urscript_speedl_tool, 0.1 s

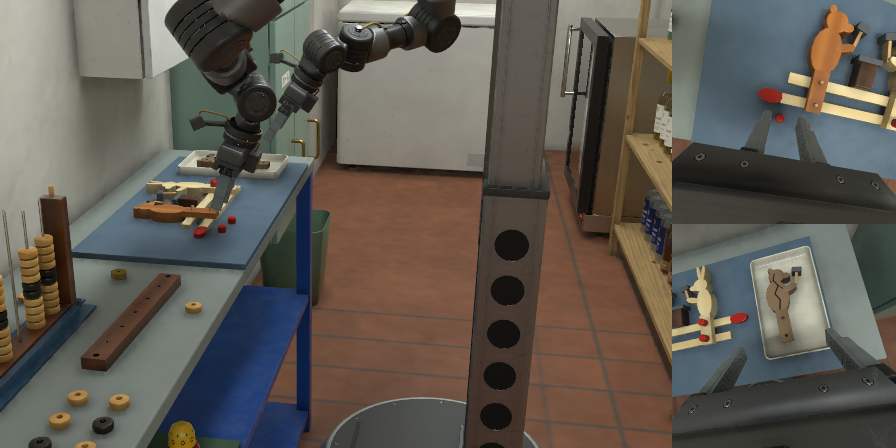R -130 487 1906, -53 85 8, 14 0 99, 110. L -208 531 1541, -32 95 5, 15 0 99, 35. Base. Camera 606, 0 35 94, 100 -1 0

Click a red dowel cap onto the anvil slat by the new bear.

speedl(in_tool([0.000, 0.000, 0.000, 0.00, 0.00, 0.00]), a=5) # right
rq_move(0) # right
speedl(in_tool([-0.010, -0.014, -0.004, 0.00, 0.10, 0.00]), a=5) # left
rq_move(174) # left
set_base([0.000, 0.000, 0.00])
